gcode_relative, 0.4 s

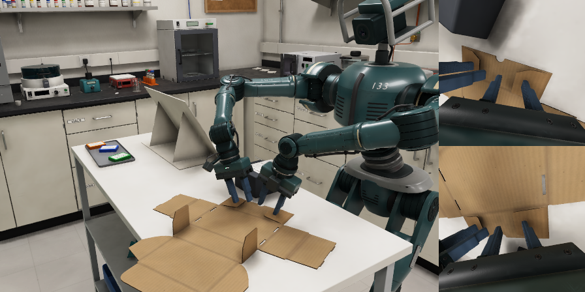R 480 -136 30, -11 31 -94, 29 -90 -33, 42. L 450 -49 29, 11 -31 -94, -29 90 -33, 43. Base. Camera 1144 685 555, -55 -77 -32, -81 59 -3

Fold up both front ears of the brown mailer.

T1 G91 G1 X3.6 Y-12.4 Z26.5 A-1.0 B-0.5 C-0.5 S41.5
T2 G91 G1 X-4.6 Y11.8 Z26.3 A0.6 B0.3 C-0.1 S42.4
